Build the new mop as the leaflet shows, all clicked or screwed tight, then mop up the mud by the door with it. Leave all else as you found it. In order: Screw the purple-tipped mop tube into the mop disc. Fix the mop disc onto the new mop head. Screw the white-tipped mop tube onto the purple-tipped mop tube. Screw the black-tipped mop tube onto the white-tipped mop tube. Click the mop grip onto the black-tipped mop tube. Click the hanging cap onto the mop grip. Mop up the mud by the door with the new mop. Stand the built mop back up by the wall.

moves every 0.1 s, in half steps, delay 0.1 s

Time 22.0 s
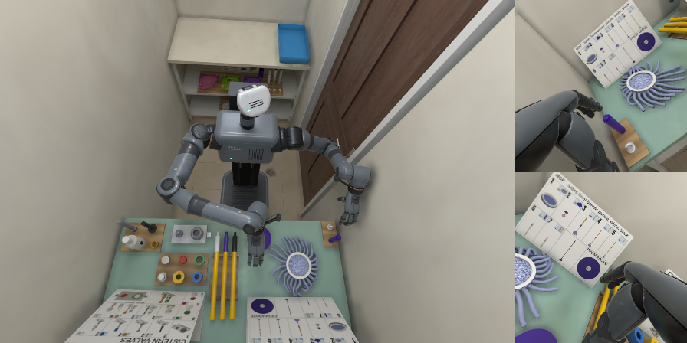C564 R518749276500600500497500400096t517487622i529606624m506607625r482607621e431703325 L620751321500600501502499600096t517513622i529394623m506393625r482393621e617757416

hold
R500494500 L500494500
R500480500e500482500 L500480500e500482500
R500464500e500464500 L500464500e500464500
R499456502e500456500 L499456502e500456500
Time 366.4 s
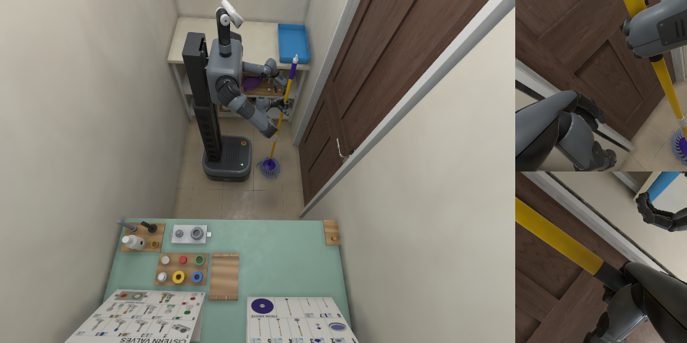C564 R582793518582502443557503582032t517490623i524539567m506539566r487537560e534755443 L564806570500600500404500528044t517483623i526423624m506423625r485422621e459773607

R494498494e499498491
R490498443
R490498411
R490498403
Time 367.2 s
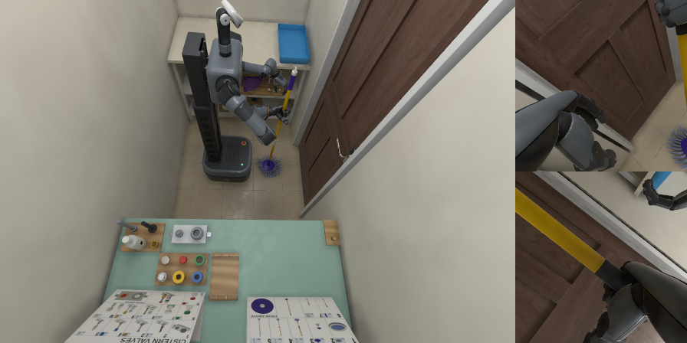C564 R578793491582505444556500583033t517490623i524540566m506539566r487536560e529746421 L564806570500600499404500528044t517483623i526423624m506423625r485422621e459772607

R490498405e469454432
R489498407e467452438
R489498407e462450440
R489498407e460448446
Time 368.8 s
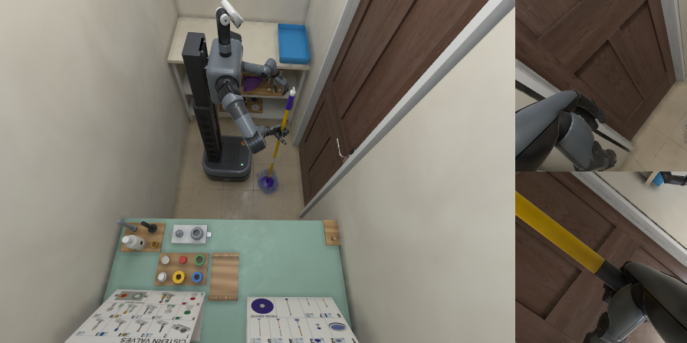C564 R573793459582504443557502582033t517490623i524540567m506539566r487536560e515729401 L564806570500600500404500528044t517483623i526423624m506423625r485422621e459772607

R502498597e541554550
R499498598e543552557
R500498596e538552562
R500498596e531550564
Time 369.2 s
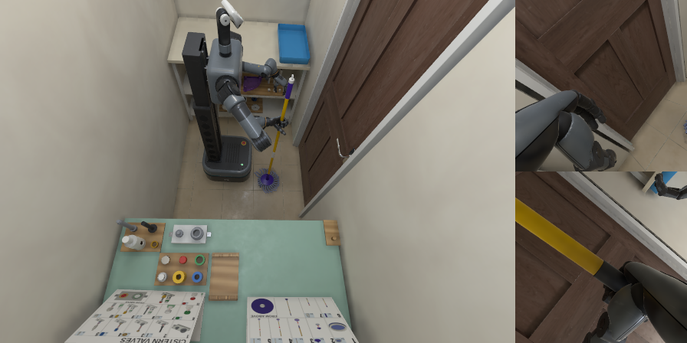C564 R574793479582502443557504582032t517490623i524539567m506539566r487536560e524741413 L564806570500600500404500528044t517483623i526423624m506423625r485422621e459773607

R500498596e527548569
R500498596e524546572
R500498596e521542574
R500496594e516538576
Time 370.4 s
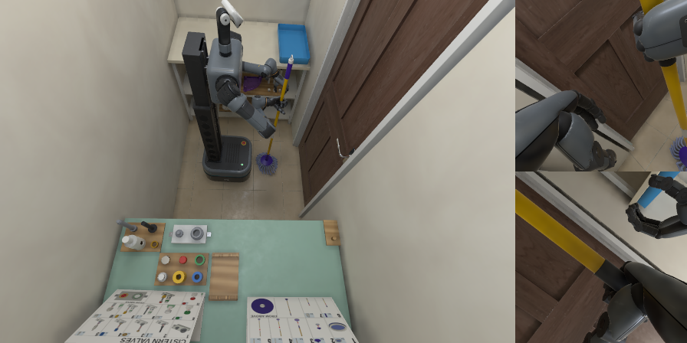C564 R575793513583504444556502583033t517490623i524540566m506539566r487536560e531756439 L564806570500600499404500528044t517483623i526423624m506423625r485422621e459772607

R507498404e493458420
R508496406e488456423
R508498404e481456427
R508498404e477454430
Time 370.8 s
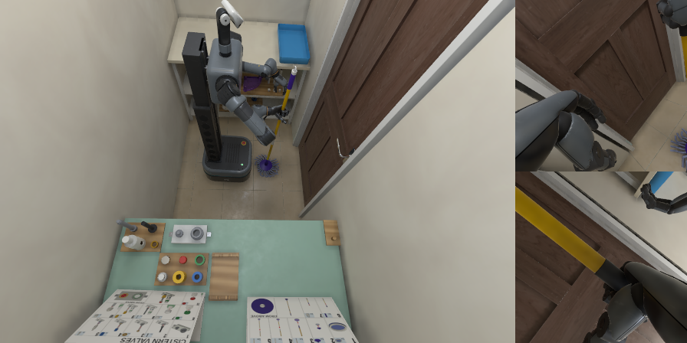C564 R577793492583505444556501583033t517490623i524540566m506539566r487536560e528747422 L564806570500600499404500528044t517483623i526423624m506423625r485422621e459772607

R508498404e474452435
R508498406e471450439
R508498406e469448444
R508498406e466446448
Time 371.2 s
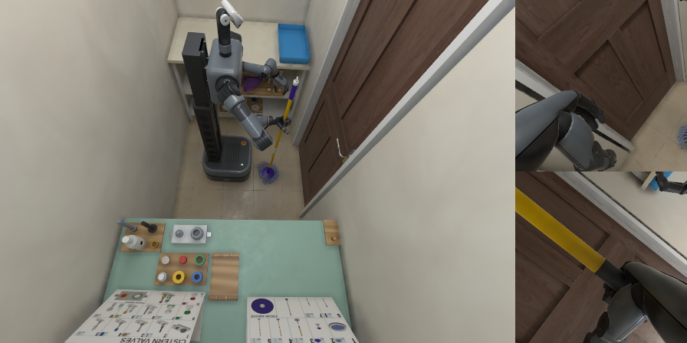C564 R579793472582505444556501583033t517490623i524540566m506539566r487536560e522736408 L564806570500600499404500528044t517483623i526423624m506423625r485422621e459772607

R507498404e464446453
R506494406e460448459
R504486413e461446463
R500472425496500501500
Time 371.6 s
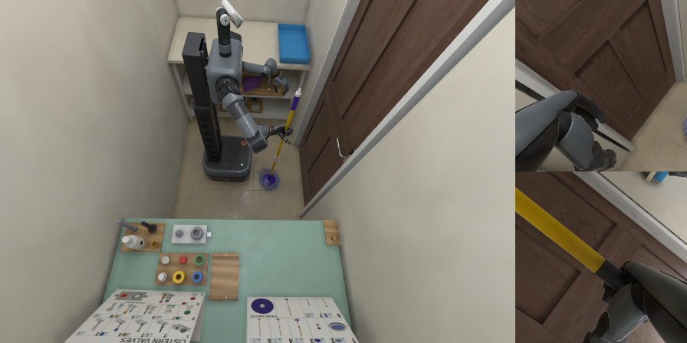C564 R580792454582505443557501582033t517490623i524540566m506539566r487536560e516727400 L564806570500600500404500528044t517483623i526423624m506423625r485422621e459772607

R495456436
R490444443
R489440448
R489440448
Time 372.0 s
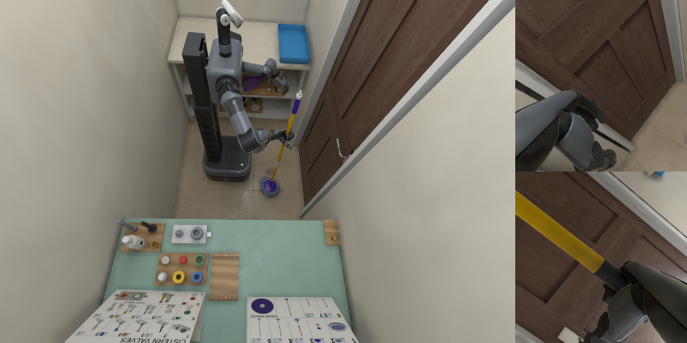C564 R579782439582503444556502583033t517490623i524540566m506539566r487536560e502711392 L564806570500600500404500528044t517483623i526423624m506423625r485422621e459773607

R491438449
R489442453
R492462472
R497486491
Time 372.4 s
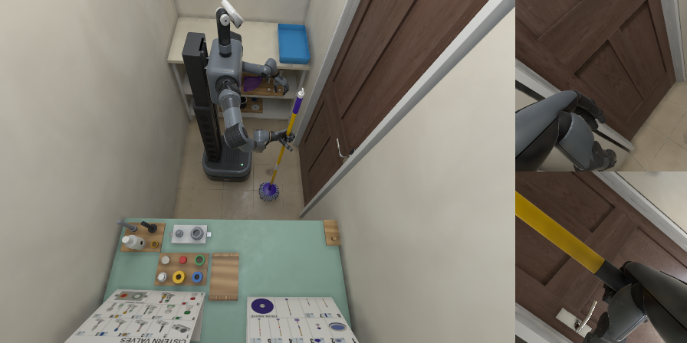C564 R576771429582503443557503582033t517490623i524540567m506539566r487536560e489700389 L564806570500600500404500528044t517483623i526423624m506423625r485422621e459773607

hold
hold
R499498502504500501500
hold
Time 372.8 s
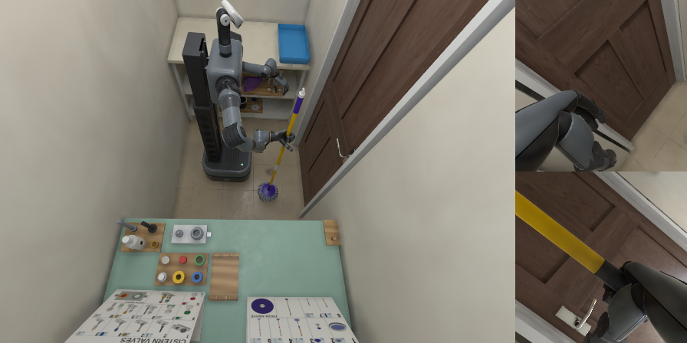C564 R577771429582503443556503582033t517490623i524540566m506539566r487536560e489700389 L565806570500600500404500528044t517483623i526423624m506423625r485422621e459773607

hold
R500498500
hold
hold
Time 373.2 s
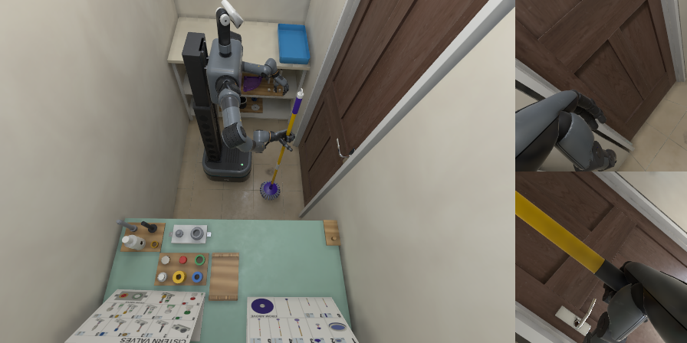C564 R577771429582503444556502583033t517490623i524540567m506539566r487536560e489700389 L564806570500600500404500528044t517483623i526423624m506423625r485422621e459773607

hold
R498498501503500503500
hold
hold
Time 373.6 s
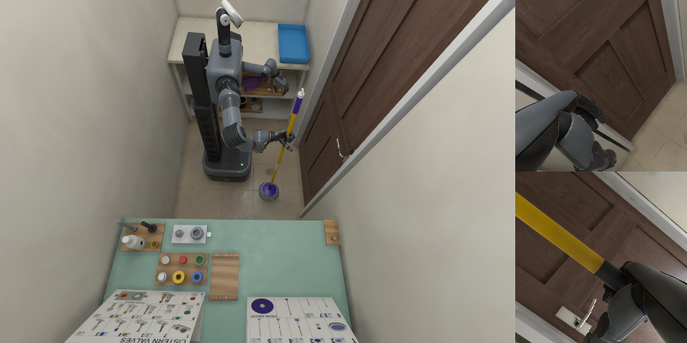C564 R577771429582503444556502583033t517490623i524540566m506539566r487536560e489700389 L564806570500600500404500528044t517483623i526423624m506423625r485422621e459773607

hold
hold
hold
hold
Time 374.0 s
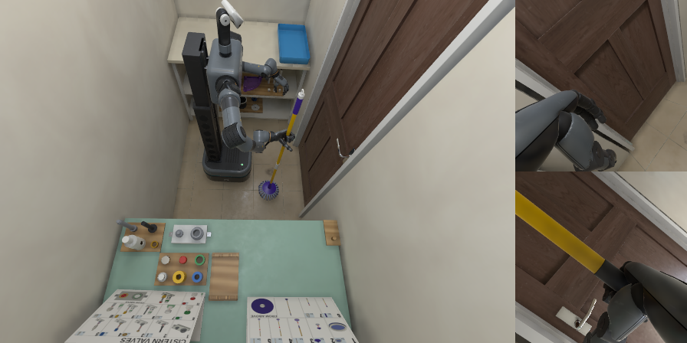C564 R577771429582504444556501583033t517490623i524540566m506539566r487536560e489700389 L564806570500600500404500528044t517483623i526423624m506423625r485422621e459773607

hold
hold
hold
hold
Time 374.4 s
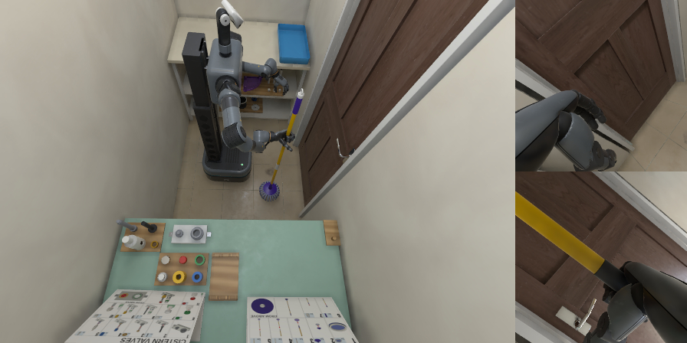C564 R577771429582503444556502583033t517490623i524540566m506539566r487536560e489700389 L564806570500600500404500528044t517483623i526423624m506423625r485422621e459773607

hold
hold
hold
hold
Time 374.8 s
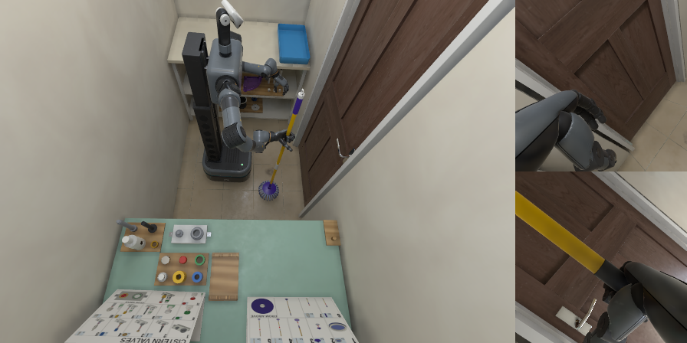C564 R577771429582504444556502583033t517490623i524540566m506539566r487536560e489700389 L564806570500600500404500528044t517483623i526423624m506423625r485422621e459773607

hold
hold
hold
hold
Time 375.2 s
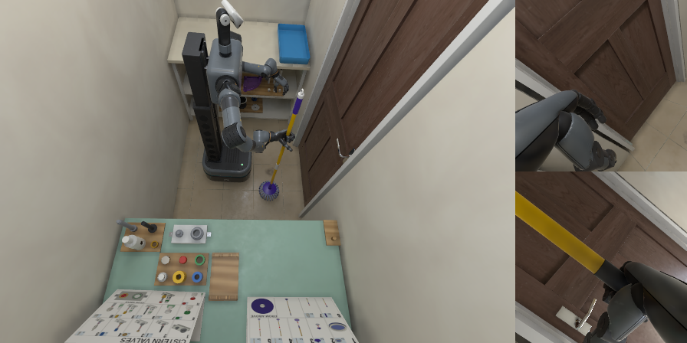C564 R577771429582504444556502583033t517490623i524540566m506539566r487536560e489700389 L564806570500600500404500528044t517483623i526423624m506423625r485422621e459773607

hold
hold
hold
hold
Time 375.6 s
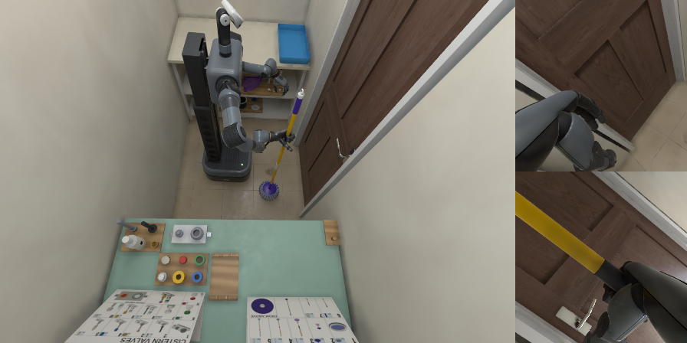C564 R577771429582504444556502583033t517490623i524540566m506539566r487536560e489700389 L564806570500600500404500528044t517483623i526423624m506423625r485422621e459773607

hold
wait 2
R500500546500500500500
R502504590498500499500e572542512
R502512601498500499500
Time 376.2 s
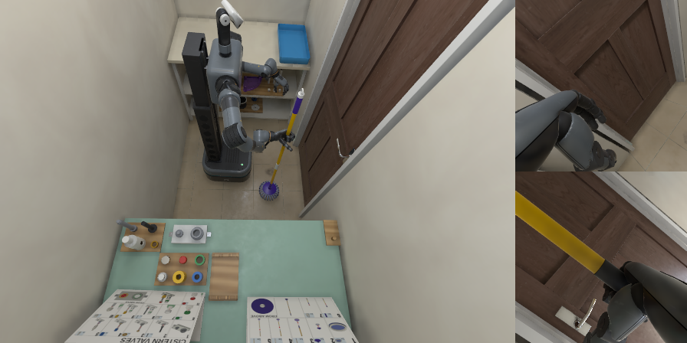C564 R577771435583502444556502583033t517490623i524540567m506539566r487536560e496705390 L564806569500600500404500528044t517483623i526423624m506423625r485422621e459772607

R504520583500500500500
R506538550
R507554519502500501500
R510564503
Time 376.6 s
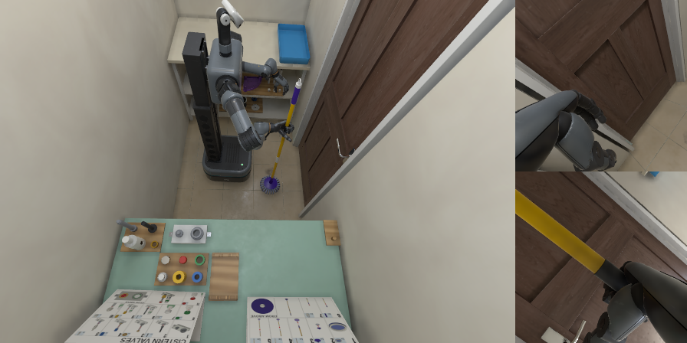C564 R578778450583501444556502583033t517490623i524540566m506539566r487536560e509717395 L564806570500600500404500528044t517483623i526423624m506423625r485422621e459772607

R510564501e530544524
R509558513
R508546530
R504528556
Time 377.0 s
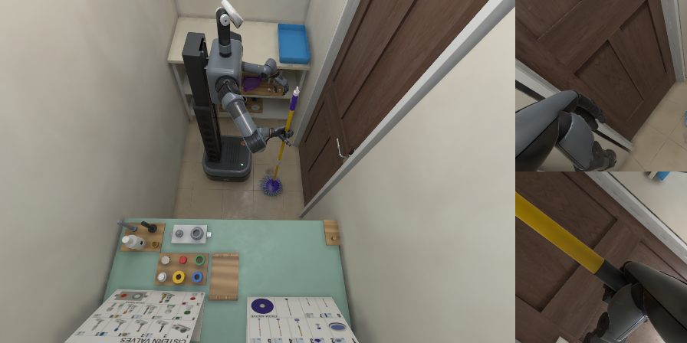C564 R580791452582500443557502582033t517490623i524540567m506539566r487536560e515727400 L564806570500600500404500528044t517483623i526423624m506423625r485422621e459773607

R501510580
R500500594e540546548
R499498598e541546557
R499498598i500502497m500503496e536546559
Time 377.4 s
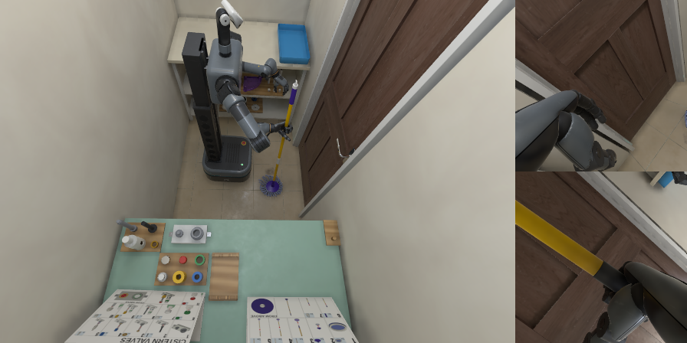C564 R581794469582498443557504582032t517490623i524539567m506539566r487537560e524737410 L564806570500600500404500528044t517483623i526423624m506423625r485422621e459772607

R499498598
R499498598
R499498598
R499498598e523540574
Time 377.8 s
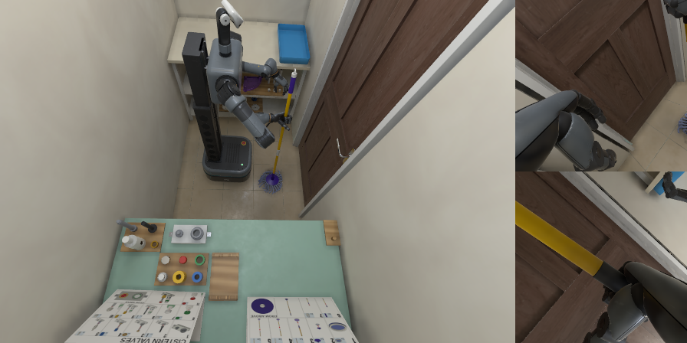C564 R581794490582498443557504582032t517490623i524539567m506539566r487536560e529748424 L564806570500600500404500528044t517483623i526423624m506423625r485422621e459772607

R500498596e520534577
R502498597e514532577
R500498596e509532578
R499498592e506528575
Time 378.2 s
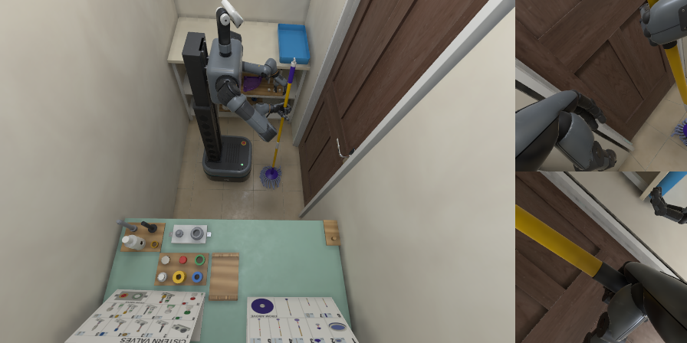C564 R582794511582498443557504582032t517490623i524538568m506539566r487537560e533755441 L564806570500600500404500528044t517483623i526423624m506423625r485422621e459772607

R499496577e501520563
R496496528
R491498474
R490500430510500503500
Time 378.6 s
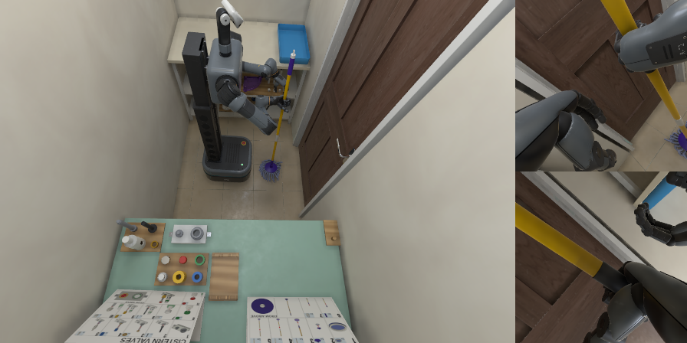C564 R581794522582498443557504582032t517490623i524539567m506539566r487536560e533757447 L564806570500600499404500528044t517483623i526423624m506423625r485422621e459772607

R490500409e492476422
R490498405
R490498405
R488500404
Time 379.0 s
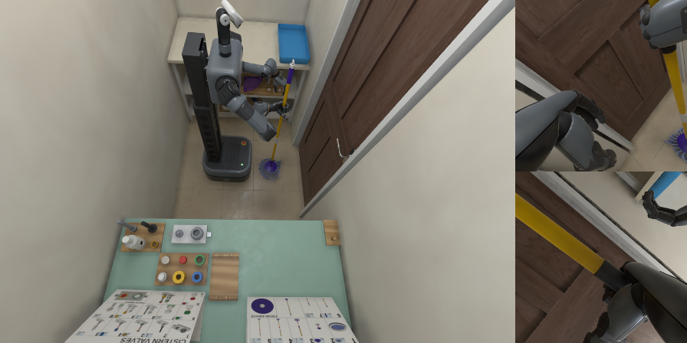C564 R579794503583501444556502583032t517490623i524539567m506539566r487536560e530751429 L564806570500600500404500528044t517483623i526423624m506423625r485422621e459772607

R488498402e481458427
R490496403e479452433
R492496403498500501500e473452437
R490498403e467450438
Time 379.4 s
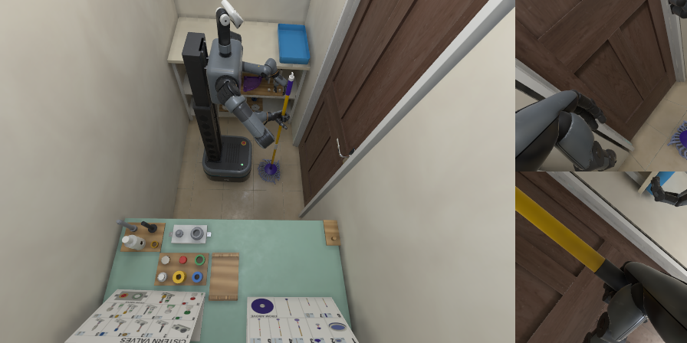C564 R577794482583502444556500583033t517490623i524540567m506539566r487536560e525742414 L564806570500600500404500528044t517483623i526423624m506423625r485422621e459772607

R488498402e465450443
R490498403
R490498411
R494498444
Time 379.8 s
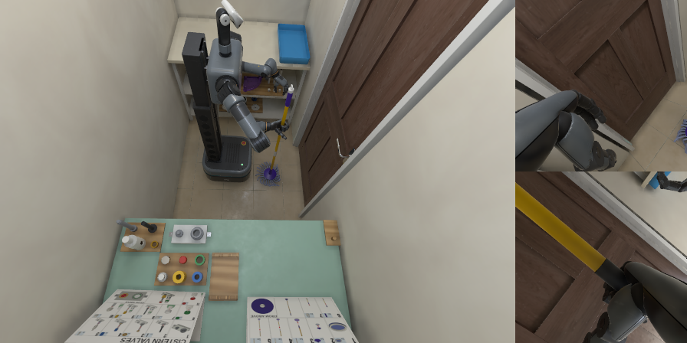C564 R574794462583502444556500583033t517490623i524540567m506539566r487535560e516731402 L564806570500600500404500528044t517483623i526423624m506423625r485422621e459772607

R498498480
R500498500494502500500
hold
hold
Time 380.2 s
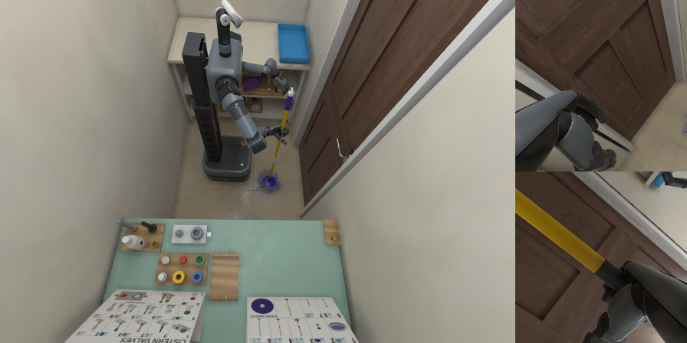C564 R574794457583500444556501583033t517490623i524540567m506539566r487536560e515730401 L564806570500600500404500528044t517483623i526423624m506423625r485422621e459772607

hold
R497500489498500501500
R495500488
R497500524
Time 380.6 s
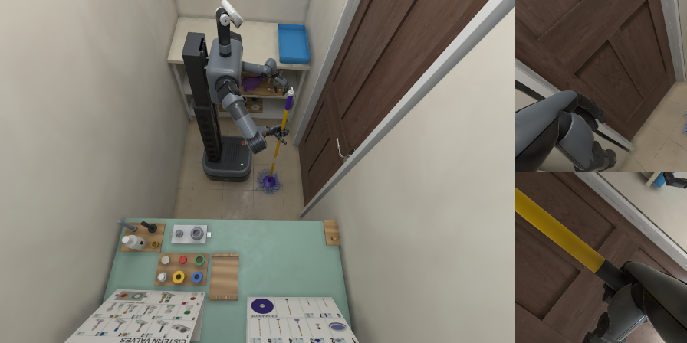C564 R574794455582501443557502582033t517490623i524540567m506539566r487536560e515729400 L564806570500600500404500528044t517483623i526423624m506423625r485422621e459772607

R500500569e533538535
R501500592496500501500e543550551
R501498599e539552556
R502500597e534554561
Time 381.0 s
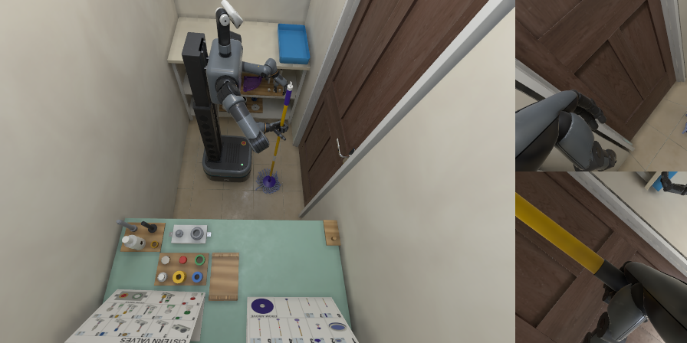C564 R574794470583499444556503582032t517490623i524539567m506539566r487536560e522739409 L564806570500600500404500528044t517483623i526423624m506423625r485422621e459772607

R500500596e531552564
R499498598504500501500e527548569
R501496599e522546572
R501496599e519542573
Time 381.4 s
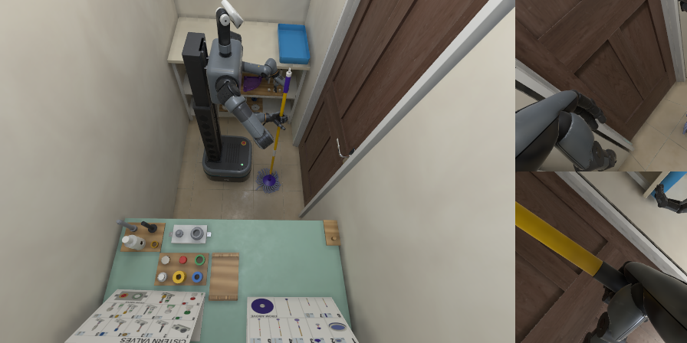C564 R574794491582497443557505582032t517490623i524539567m506539566r487536560e528750424 L564806570500600500404500528044t517483623i526423624m506423625r485422621e459772607

R499498598e515538574
R500498596e512534577
R500498594e508530578
R500498588e503524572
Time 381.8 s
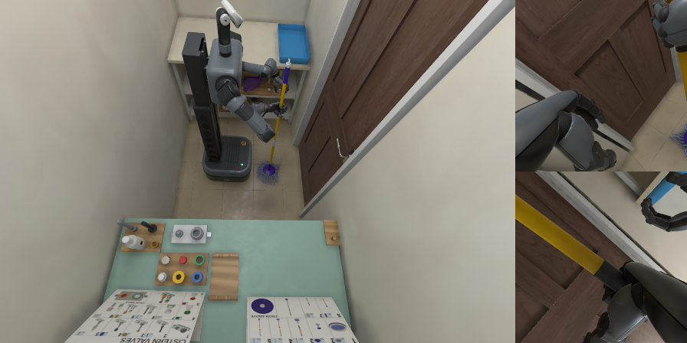C564 R574794509582498443557504582032t517490623i524539567m506539566r487536560e531756437 L564806570500600500404500528044t517483623i526423624m506423625r485422621e459772607

R499498571e501518559
R502498520e500504513
R505498464e500488465
R506498425508498502500e498476430
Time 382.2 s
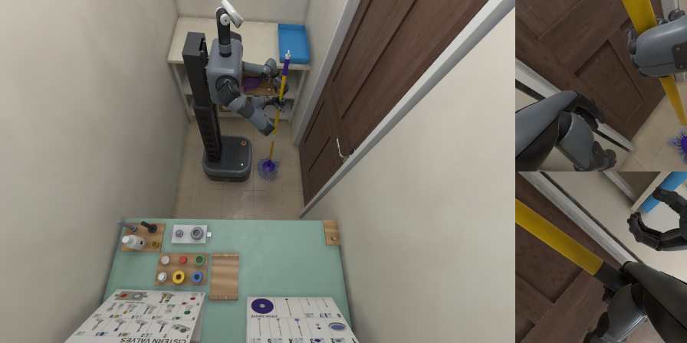C564 R575794523582497443557505582032t517490623i524539567m506539566r487536560e531760449 L564806570500600499404500528044t517483623i526423624m506423625r485422621e459773607

R507498408e496470417
R509498402e492466416
R508498404e487462419
R508496404e484458424
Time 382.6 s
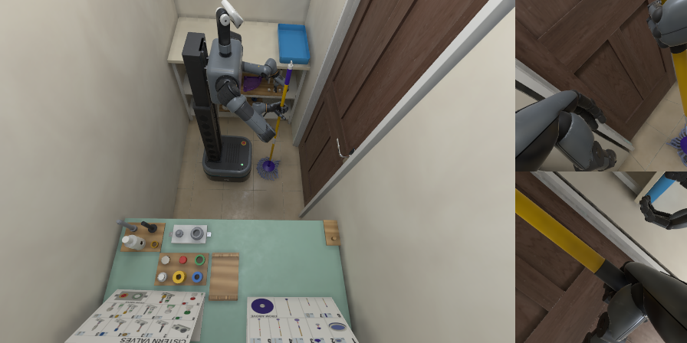C564 R577794502583500444556502583032t517490623i524539566m506539566r487536560e530751428 L564806570500600500404500528044t517483623i526423624m506423625r485422621e459772607

R507496402e481454427
R507498402e479452433
R508498404i500502497e474450435
R508498404e471450443
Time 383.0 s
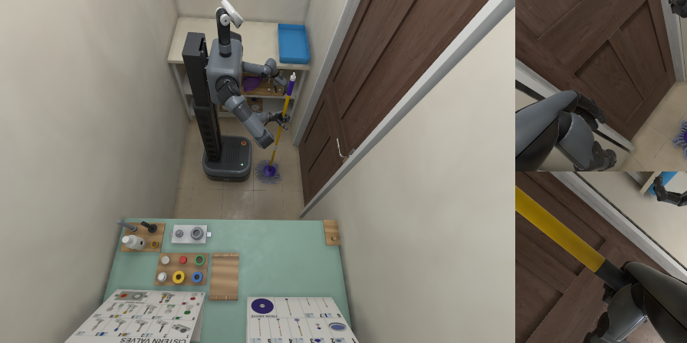C564 R578794484583501444556501583032t517490623i524539566m506539566r487536560e526744416 L564806570500600500404500528044t517483623i526423624m506423625r485422621e459772607

R507498404e470448447
R507498404e465448450
R508494404e464448455
R504486411e467446463
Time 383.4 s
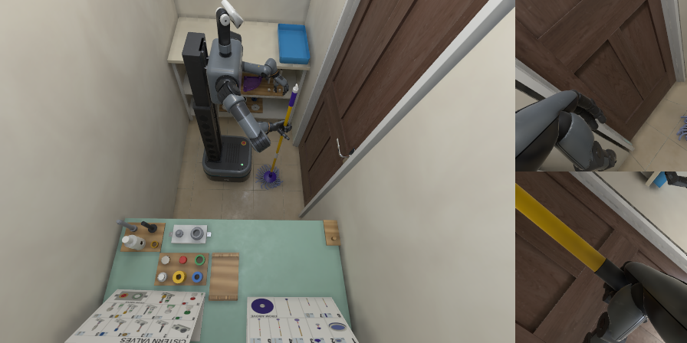C564 R580794460583501444556501583033t517490623i524540566m506539566r487536561e517730402 L564806570500600500404500528044t517483623i526423624m506423625r485422621e459772607

R501474421
R495458434494500500500
R490444443
R489438448
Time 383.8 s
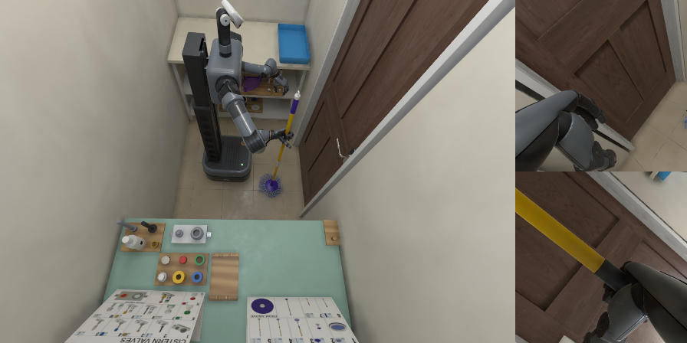C564 R580788444583500444556502583033t517490623i524540566m506539566r487536560e508717394 L564806570500600500404500528044t517483623i526423624m506423625r485422621e459773607

R489438448
R489438448
R489442453
R494462471
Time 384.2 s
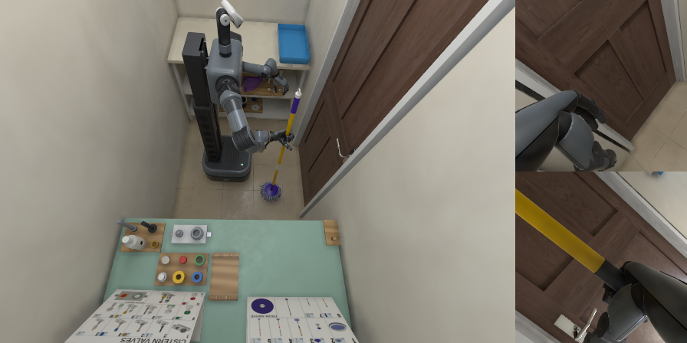C564 R577775433583499444556503582033t517490623i524540566m506539566r487536560e494704390 L564806570500600500404500528044t517483623i526423624m506423625r485422621e459772607

hold
R500496500
hold
hold
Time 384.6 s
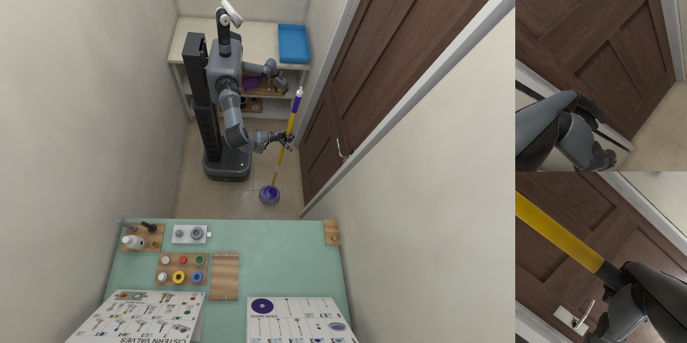C564 R577772430583499444556504583032t517490623i524539566m506539566r487536560e492702389 L564806570500600500404500528044t517483623i526423624m506423625r485422621e459773607

R498498499504500501500
hold
hold
hold
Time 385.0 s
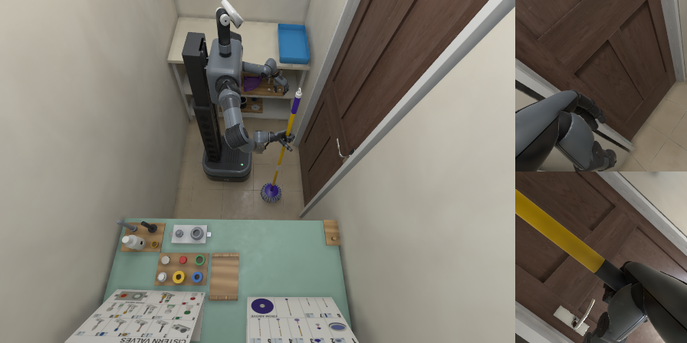C564 R577772430583499444556502583033t517490623i524539566m506539566r487536560e492702389 L564806570500600500404500528044t517483623i526423624m506423625r485422621e459772607

hold
hold
hold
hold
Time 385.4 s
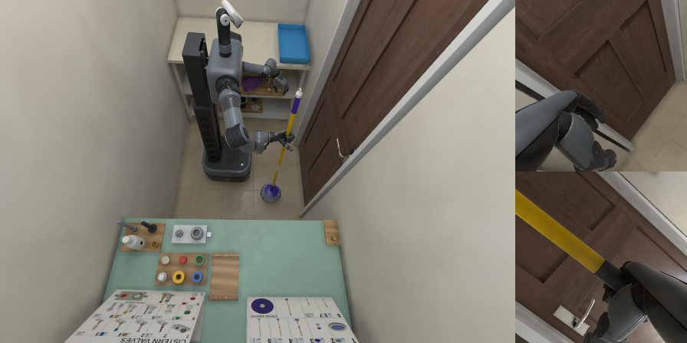C564 R577772430583499444556502583032t517490623i524539566m506539566r487536560e492702389 L564806570500600500404500528044t517483623i526423624m506423625r485422621e459772607

hold
R499496502501500502500
hold
hold
